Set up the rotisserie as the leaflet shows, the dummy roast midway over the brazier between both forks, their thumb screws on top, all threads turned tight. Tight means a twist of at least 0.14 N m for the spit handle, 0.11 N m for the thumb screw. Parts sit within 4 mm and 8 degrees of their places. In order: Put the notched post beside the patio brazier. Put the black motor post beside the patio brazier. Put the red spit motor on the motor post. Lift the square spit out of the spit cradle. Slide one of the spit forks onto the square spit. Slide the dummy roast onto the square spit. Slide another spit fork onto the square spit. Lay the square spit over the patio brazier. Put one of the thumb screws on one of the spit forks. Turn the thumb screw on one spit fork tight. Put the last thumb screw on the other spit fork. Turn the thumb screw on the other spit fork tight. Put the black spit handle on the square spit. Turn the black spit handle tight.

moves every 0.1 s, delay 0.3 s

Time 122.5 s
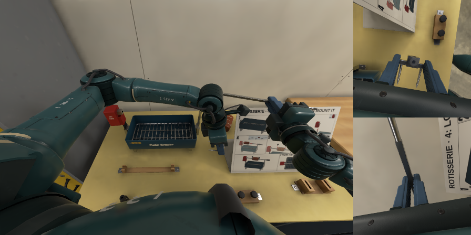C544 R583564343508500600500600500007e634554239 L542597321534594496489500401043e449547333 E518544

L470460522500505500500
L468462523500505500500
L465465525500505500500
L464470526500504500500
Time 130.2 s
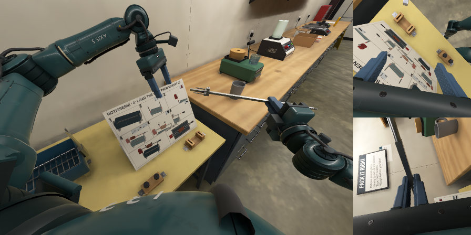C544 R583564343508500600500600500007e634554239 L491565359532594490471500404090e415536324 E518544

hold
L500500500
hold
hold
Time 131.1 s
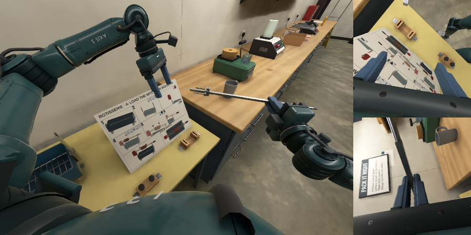C544 R583564343508500600501600500007e634554239 L491565359532594491471500404090e415536324 E518544

L452504527497474506500
L451509523497475506500
L450513520497475506500
L450517516498475506500
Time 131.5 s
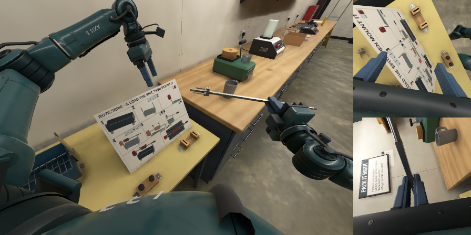C544 R583564343508500600500600500007e634554239 L477562373527596494504493400090e414533323 E518544

L452520513499476505500
L451522511499475505500
L453526508499475504500
L455529506499475504500
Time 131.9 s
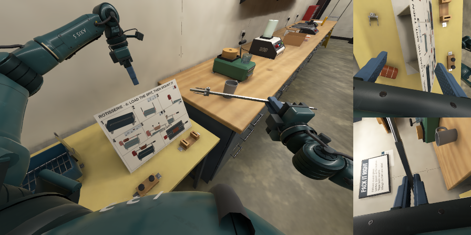C544 R583564343508500600500600500007e634554239 L455567382520598498541490409090e408534320 E518544

L457533503499475504500
L460536500500475504500
L464539497501475503500
L468542495501475503500e484508483
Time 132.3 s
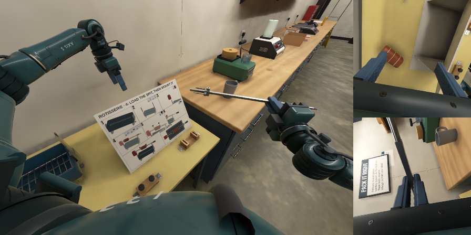C544 R583564343508500600500600500007e634554239 L435578386514599503572492431090e401538315 E518544

L473544492501475503500e486506484
L478546489502475502500
L484548486502475502500
L489549484502475502500
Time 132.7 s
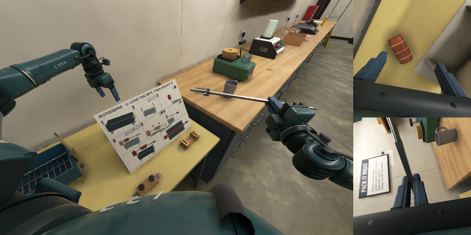C544 R583564343508500600500600500007e634554239 L419595385507599507593496463090e394542308 E518544

L496548483503475501500
L500545482503476501500
L501529488502485501500
L500510496501495500500
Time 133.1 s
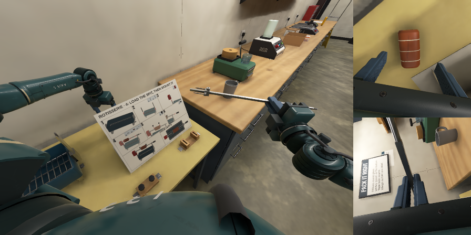C544 R583564343508500600501600500007e634554239 L411616379501599511600499501090e390546303 E518544

hold
L500499500
hold
hold
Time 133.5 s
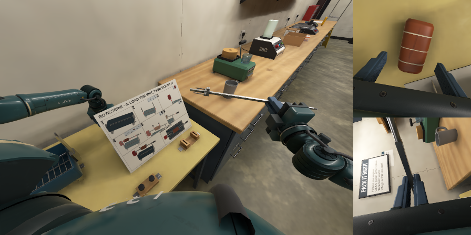C544 R583564343508500600501600500007e634554239 L411629374497599514597500523090e388548301 E518544

L501513504500499500491
L501525508500499500489
L500525506
L499519503500500500496
L500516502
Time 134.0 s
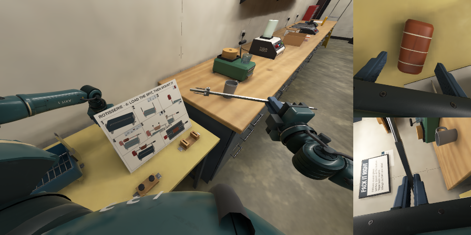C544 R583564343508500600500600500007e634554239 L411631375497599514597500524090e389549302 E518544

L500515502
L499515502
L499515502
L500509501
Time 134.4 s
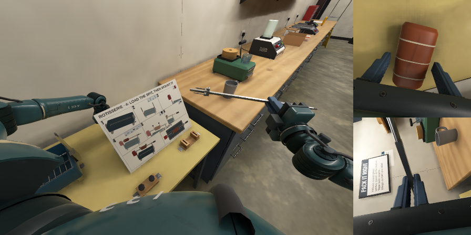C544 R583564343508500600500600500007e634554239 L411640377497599513597500524077e393553305 E518544

hold
hold
L499499500500500500460
L500499500500500500460
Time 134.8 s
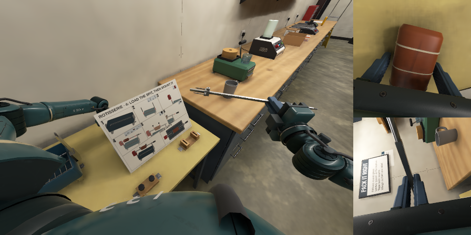C544 R583564343508500600500600500007e634554239 L411646378497599513597500524077e395556306 E518544

L500500500500500500460
L500500500500500500460
L500500500500500500490
L500500500500500500490
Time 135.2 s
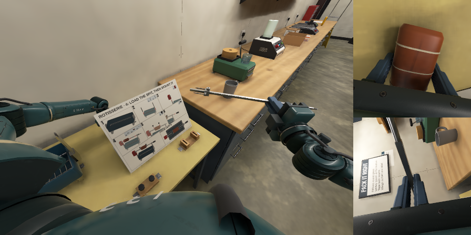C544 R583564343508500600501600500007e634554239 L411646378497599513597500524068e395556306 E518544

L500500500500500500490
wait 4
L500491500
L500479501500502500500
L499462506499510501500
L498450511498519501500
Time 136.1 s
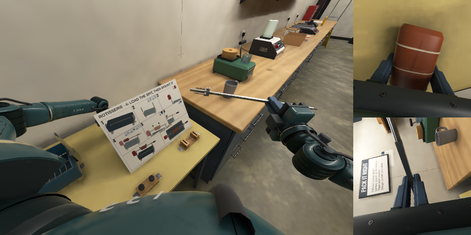C544 R583564343508500600500600500007e634554239 L411646378497599513597500524060e395556306 E518544

L500445513498524501500e498482502
L503444513498525501500e501483505
L507446511498524501500e503485506
L510446509498524501500
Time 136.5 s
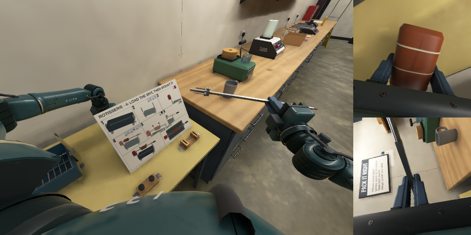C544 R583564343508500600501600500007e634554239 L411631380498599512600501509060e393551305 E518544

L515446507498525501500
L520448505498525500500
L527451503498525500500
L531454499498524500500
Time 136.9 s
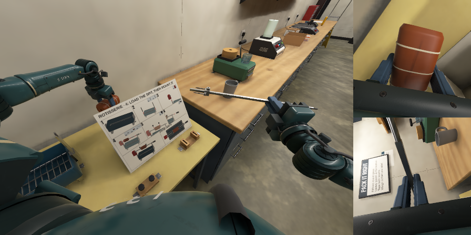C544 R583564343508500600500600500007e634554239 L413607385500600510596502472060e393544307 E518544

L536458496498524500500
L540462493499524499500
L544468489499524499500
L547473486499524499500
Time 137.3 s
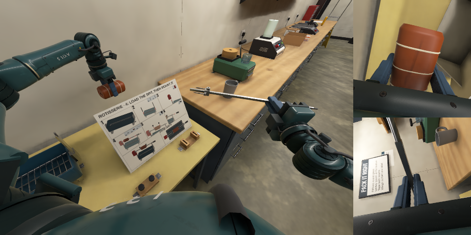C544 R583564343508500600501600500007e634554239 L426583386504600506576501436060e398538312 E518544

L549478484499524499500
L550482481499525498500e515491510
L550486478499525498500
L549490476500524498500
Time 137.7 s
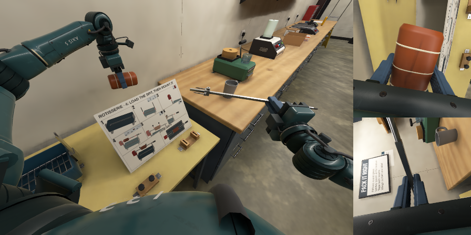C544 R583564343508500600501600500007e634554239 L446570381506600503548500412060e403534316 E518544

L549493474500524497500
L548496472500524497500
L547498468500525497500
L544499465500524497500
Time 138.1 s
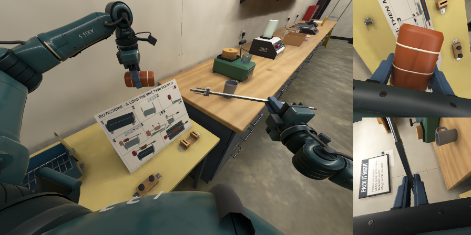C544 R583564343508500600501600500007e634554239 L467565371509600500513499401060e410532321 E518544

L540500460500524497500
L532501460501522497500e509499504
L518501474500514498500e505498502
L506499490
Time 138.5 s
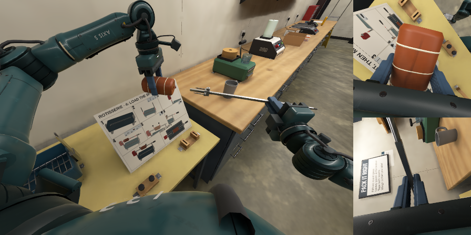C544 R583564343508500600500600500007e634554239 L487565357512599496476499403060e417532325 E518544

hold
hold
hold
hold
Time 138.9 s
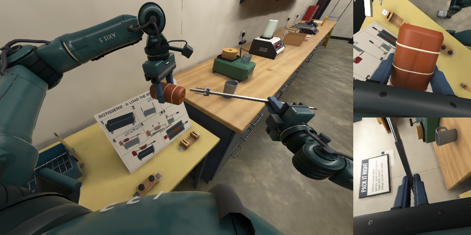C544 R583564343508500600500600500007e634554239 L495565348513599495460500409060e420532326 E518544

hold
L499500500
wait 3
L507499519500497500500
L513501537500493500500
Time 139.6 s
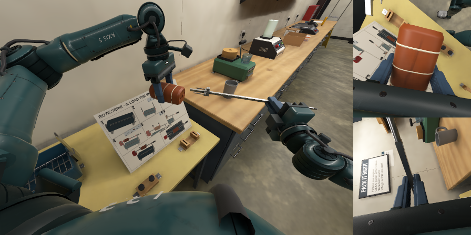C544 R583564343508500600500600500007e634554239 L494565348513599495460500408060e419532326 E518544

L514508540500492500500
L511514532501493500500
L506511519501495500500
hold
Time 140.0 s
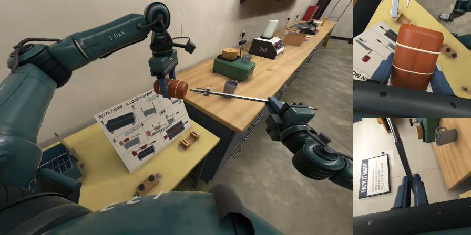C544 R583564343508500600500600500007e634554239 L497565358513599495466500406060e424532328 E518544

hold
hold
L501500499
L503500499
